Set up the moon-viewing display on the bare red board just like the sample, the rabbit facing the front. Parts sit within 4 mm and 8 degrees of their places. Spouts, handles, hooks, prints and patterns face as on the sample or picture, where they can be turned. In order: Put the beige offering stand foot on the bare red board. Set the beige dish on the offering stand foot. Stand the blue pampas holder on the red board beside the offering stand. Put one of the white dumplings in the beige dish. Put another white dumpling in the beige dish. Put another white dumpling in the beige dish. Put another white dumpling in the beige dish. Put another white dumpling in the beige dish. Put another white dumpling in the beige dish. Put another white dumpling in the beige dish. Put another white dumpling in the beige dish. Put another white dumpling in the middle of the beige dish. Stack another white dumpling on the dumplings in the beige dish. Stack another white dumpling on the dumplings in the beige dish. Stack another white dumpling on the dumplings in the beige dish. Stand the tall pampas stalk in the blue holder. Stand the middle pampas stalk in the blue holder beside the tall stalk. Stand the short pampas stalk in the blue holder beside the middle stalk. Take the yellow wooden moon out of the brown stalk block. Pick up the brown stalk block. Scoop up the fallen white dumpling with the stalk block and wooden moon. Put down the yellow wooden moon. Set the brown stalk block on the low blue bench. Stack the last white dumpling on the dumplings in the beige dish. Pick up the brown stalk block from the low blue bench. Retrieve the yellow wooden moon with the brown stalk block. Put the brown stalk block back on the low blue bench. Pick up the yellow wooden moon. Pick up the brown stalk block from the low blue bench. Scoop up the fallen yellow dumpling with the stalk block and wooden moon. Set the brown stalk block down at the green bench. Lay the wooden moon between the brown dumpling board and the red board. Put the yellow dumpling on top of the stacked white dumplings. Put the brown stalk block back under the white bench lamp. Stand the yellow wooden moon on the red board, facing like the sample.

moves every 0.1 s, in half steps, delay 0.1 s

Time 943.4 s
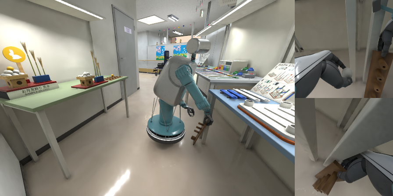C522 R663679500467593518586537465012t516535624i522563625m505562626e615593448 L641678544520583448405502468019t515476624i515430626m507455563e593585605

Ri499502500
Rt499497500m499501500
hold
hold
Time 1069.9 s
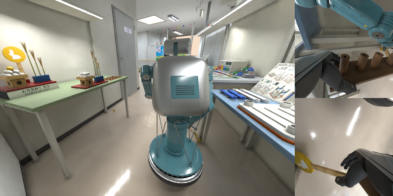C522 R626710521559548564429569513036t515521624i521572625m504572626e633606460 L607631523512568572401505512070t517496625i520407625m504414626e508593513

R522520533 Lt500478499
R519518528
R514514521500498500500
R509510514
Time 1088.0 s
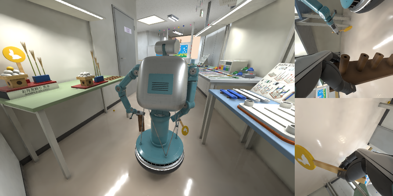C522 R603695545586533539450539578003t516537624i523554626m504554625e596607475 L477682558505569573400507500070t515496625i521407625m504414626e427581532

B513522476
B506510489
B501503495
B500502491
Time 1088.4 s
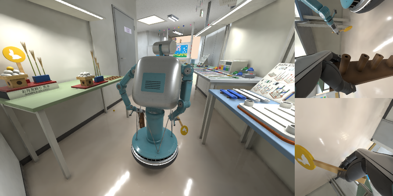C522 R602695547589533532457539581003t516537624i523554626m504554625e589607478 L477682570510569572401507508070t515496625i521407625m504414626e425581549

B501504482
B503508472
B503511463
B504513455
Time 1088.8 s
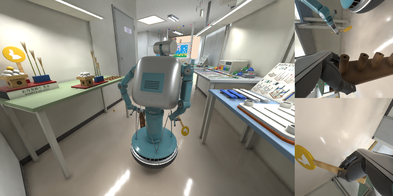C522 R605695544590533527461539583003t516537624i523554626m504554625e588607476 L481682573514569571401507513070t515496625i521407625m504414626e429581554

B505515448
B506517441
Rt502521492i497486494m500494497 B506518435
B507519430
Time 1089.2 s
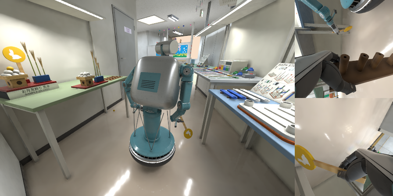C522 R612695533593533513474539589003t516537624i523554626m504554625e585607469 L494682582525569568404507528070t515496625i521407625m504414626e440581571

B507520426
B507521423
B508522421
B508522420
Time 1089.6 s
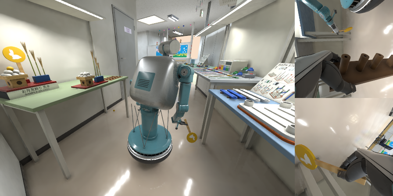C522 R619695516594533492495539592003t516537624i520554626m504554625e578607459 L515682590540569561413507549070t515496625i521407625m504414626e460581592

B508522420
B508521421
B507521423
B507520426
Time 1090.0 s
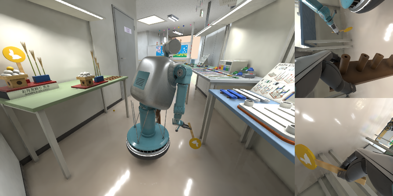C522 R623695497589533469517539591003t516537624i520554626m504554625e569607451 L540682594553569549428507569070t515496625i521407625m504414626e487581609

B507519430
B506518435
B505517440
B505515447
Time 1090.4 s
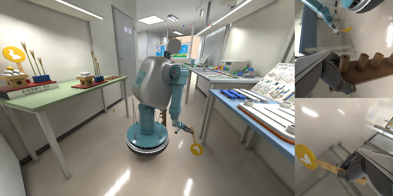C522 R621695479580533450536539585003t516537624i520554626m504554625e559607446 L562682591563569537444507583070t515496625i521407625m504414626e513581618

B505512454
B504510462
B502508471
B501506480
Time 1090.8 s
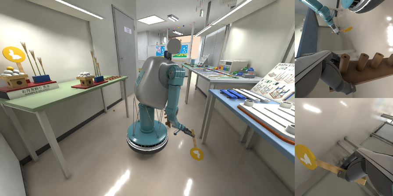C522 R619695468572533439548539579003t516537624i520554626m504554625e553607444 L576682587567569527457507590070t515496625i521407625m504414626e532581621

Rt501521492i500485493m500495498 B501503488
B501501494
B501501492
Ri498486494 B501503482
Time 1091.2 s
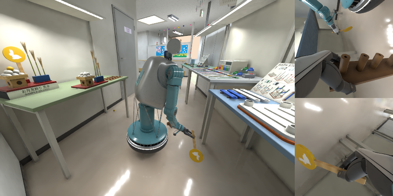C522 R618695464569533436552539576003t516537624i522554626m504554626e551607444 L580682586568569524461507592070t515496625i521407625m504414626e537581621

B503505470
B504507460
B505508450
B506509442
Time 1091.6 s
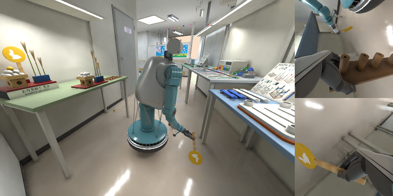C522 R615695457564533431558539572003t516537624i521554626m504554626e547607442 L588682581570569519468507595070t515496625i521407625m504414626e548581620

B507511435
B507512429
B508512425
B508512423
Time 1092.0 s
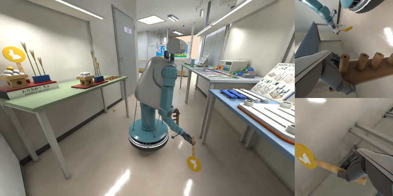C522 R608695440549533419571539559003t516537624i521554626m504554626e537607439 L605682567573569504487507599070t515496625i521407625m504414626e573581613

B508512423
B508512424
B508511426
B508511430
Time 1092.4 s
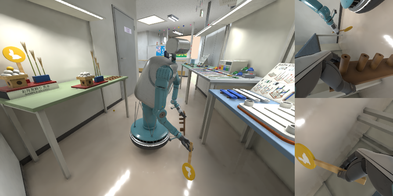C522 R594695422529533410583539541003t516537624i521554626m504554626e526607437 L621682546572569487511507599070t515496625i521407625m504414626e602581598

B507510435
B506509442
B505508451
B504506461
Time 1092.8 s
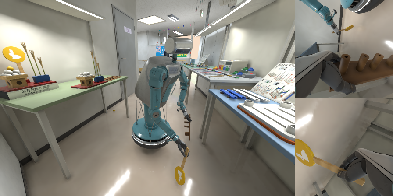C522 R579695409510533406589539523003t516537624i521554626m504554626e516607438 L631682525568569473531507595070t515496625i521407625m504414626e622581580

B503505470
B502503481
B500501492
hold
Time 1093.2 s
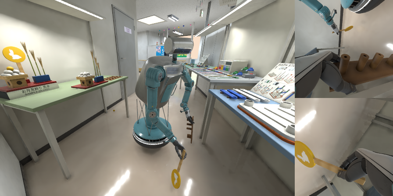C522 R572695405501533406591539515003t516537624i521554626m504554626e511607439 L635682515565569467540507591070t515496625i521407625m504414626e631581571

hold
hold
hold
R500498500 L505502495
